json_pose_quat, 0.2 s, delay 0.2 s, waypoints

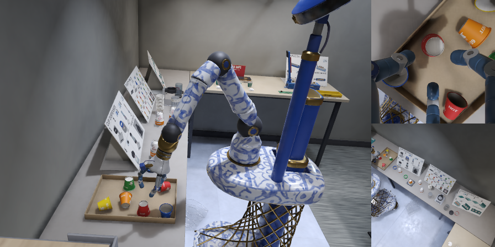R 472 256 124, 29 18 -94, 30 -95 -9, 52, tips 0 -34 147, 29 17 146, -29 17 147. Base. Camera 359 1111 877, -1 -89 -46, -100 -3 7
{"arm": {"position": [0.472, 0.256, 0.124], "rotation": [0.067, -0.974, -0.143, -0.159], "gripper": 0.052, "thumb": [0.000, -0.034, 0.147], "index": [0.029, 0.017, 0.146], "middle": [-0.029, 0.017, 0.147]}, "base": [0.000, 0.000, 0.000]}

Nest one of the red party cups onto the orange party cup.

{"arm": {"position": [0.478, 0.257, 0.102], "rotation": [0.068, -0.974, -0.147, -0.161], "index": [0.030, 0.017, 0.147], "middle": [-0.030, 0.017, 0.147]}}
